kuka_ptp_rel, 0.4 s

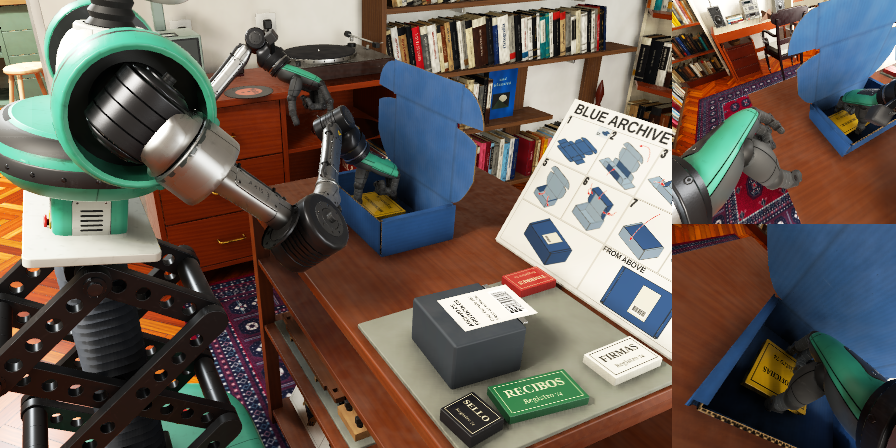R joints 54 8 -59 91 9 -87 58, 549 47 755, -1 -1 -100, 100 -1 -1, 52, tips 15 1 126, 15 93 127, 6 43 69, -10 41 61, -21 40 55. L joints 26 28 16 114 60 -96 11, 502 274 890, -8 -47 -88, -99 15 1, 44, tips 15 -6 124, 15 -87 126, 6 -43 74, -10 -40 66, -21 -39 60. Torso joints 181. Base. Camera -4 -962 1298, 37 81 -46, 91 -42 -2

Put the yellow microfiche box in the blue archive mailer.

R: PTP_REL {A1 6.49, A2 2.44, A3 3.44, A4 7.27, A5 5.35, A6 -11.53, A7 1.91}
R: GRIP(54.2)
R: SET_thumb({thumb_x -0.5, thumb_y -8.1, thumb_z -0.8})
R: SET_index({index_x -0.4, index_y 9.3, index_z -1.6})
R: SET_middle({middle_x 0.0, middle_y 1.1, middle_z -3.4})
R: SET_ring({ring_x -0.9, ring_y 1.0, ring_z -2.0})
R: SET_little({little_x -0.6, little_y -0.3, little_z -1.7})
L: PTP_REL {A1 0.06, A2 -0.02, A3 -0.16, A4 -0.13, A5 -0.10, A6 0.07, A7 -0.01}
L: GRIP(43.3)
